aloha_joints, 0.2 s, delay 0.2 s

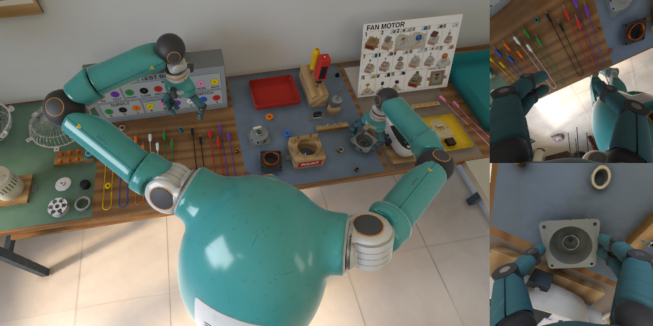R joints 87 50 -74 66 88 -80 -29, 599 -240 37, 0 0 -100, 45 89 1, 77, tips 0 -48 145, 12 46 147, -12 46 147. L joints -17 110 64 125 -56 102 -40, 286 332 315, 0 -1 -100, 0 -100 1, 70, tips 0 44 145, 12 -43 146, -12 -43 146. Torso joints 454. Base. Camera -253 -65 1068, 49 19 -85, 35 -94 -1
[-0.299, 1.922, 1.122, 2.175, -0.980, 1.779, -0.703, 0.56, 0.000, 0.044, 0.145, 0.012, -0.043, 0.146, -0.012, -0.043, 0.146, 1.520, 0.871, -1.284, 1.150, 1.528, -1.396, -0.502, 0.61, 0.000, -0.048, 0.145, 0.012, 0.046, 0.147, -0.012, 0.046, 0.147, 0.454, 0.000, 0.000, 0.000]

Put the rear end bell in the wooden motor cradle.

[-0.300, 1.921, 1.120, 2.175, -0.982, 1.778, -0.704, 0.48, 0.000, 0.041, 0.145, 0.012, -0.041, 0.146, -0.012, -0.041, 0.146, 1.574, 0.911, -1.294, 1.234, 1.568, -1.432, -0.402, 0.49, 0.000, -0.034, 0.145, 0.012, 0.034, 0.147, -0.012, 0.034, 0.147, 0.454, 0.000, 0.000, 0.000]
